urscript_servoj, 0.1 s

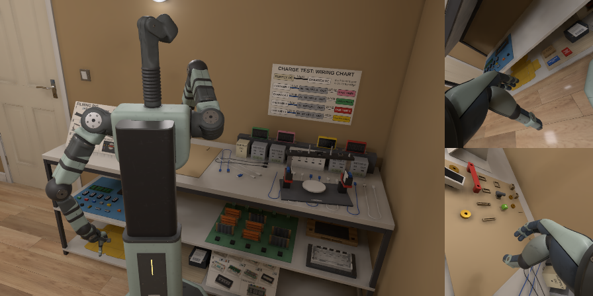R joints 129 -10 15 106 10 14 7, 537 -76 940, 0 0 -100, 99 14 0, 42, tips 13 12 104, 20 67 105, 5 66 105, -8 34 55. L joints 154 146 -44 65 -26 -1 -131, 167 304 527, 1 -2 -100, -100 0 -1, 81, tips 13 10 103, 18 -89 104, 3 -90 105, -11 -90 102. Torso joints 783. Base. Camera -1079 -199 1620, 91 -5 -40, -4 -100 3
servoj([2.2551, -0.1777, 0.2567, 1.8523, 0.1748, 0.2507, 0.1187]) # right
rq_move(122) # right
set_thumb([0.013, 0.012, 0.104]) # right
set_index([0.020, 0.067, 0.105]) # right
set_middle([0.005, 0.066, 0.105]) # right
set_ring([-0.008, 0.034, 0.055]) # right
servoj([2.6952, 2.5508, -0.7734, 1.1267, -0.4510, -0.0244, -2.2821]) # left
rq_move(0) # left
set_thumb([0.013, 0.010, 0.103]) # left
set_index([0.018, -0.089, 0.104]) # left
set_middle([0.003, -0.090, 0.105]) # left
set_ring([-0.011, -0.090, 0.102]) # left
set_torso([0.783])
set_base([0.000, 0.000, 0.0000])

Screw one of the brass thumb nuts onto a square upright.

servoj([2.0969, -0.2049, 0.4110, 1.6840, 0.3488, 0.2439, 0.1118]) # right
rq_move(121) # right
set_index([0.021, 0.066, 0.105]) # right
set_middle([0.005, 0.067, 0.105]) # right
set_ring([-0.008, 0.034, 0.056]) # right
servoj([2.6928, 2.5482, -0.7732, 1.1331, -0.4520, -0.0211, -2.2826]) # left
set_torso([0.782])
set_base([0.000, 0.000, -0.0002])
